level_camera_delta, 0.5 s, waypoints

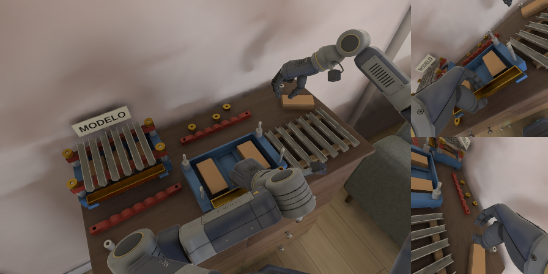R 221 573 626, -11 99 4, -94 -12 33, 22, tips 15 28 124, 24 65 126, 6 66 125, -10 41 63, -21 38 58. L 76 612 318, -4 100 5, 43 6 -90, 26, tips 15 -25 124, 24 -66 125, 7 -66 125, -11 -43 56, -22 -42 51. Base. Camera 1588, -5 78 62, 100 7 0

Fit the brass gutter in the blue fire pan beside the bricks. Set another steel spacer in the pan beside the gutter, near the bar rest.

R510519547500509500505t500498500i500503500m500501500r499500502l500501501 L495474498500500500505t500502500i500497500m500497500r500502508l500501504 B500500500
